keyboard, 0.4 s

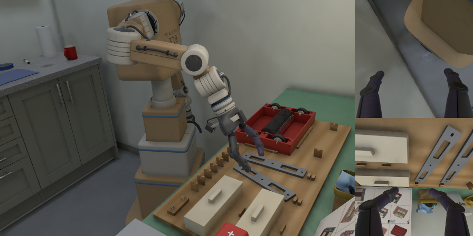R 161 463 676, 43 84 -32, 61 -1 79, 65, tips 0 -41 146, 0 41 147. L -1 946 1700, 8 100 -2, -89 7 -45, 126, tips 0 75 146, 0 -74 147. Base. Camera 1409, -4 43 90, 100 9 0

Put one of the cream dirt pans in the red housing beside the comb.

R> a15 f1 s92
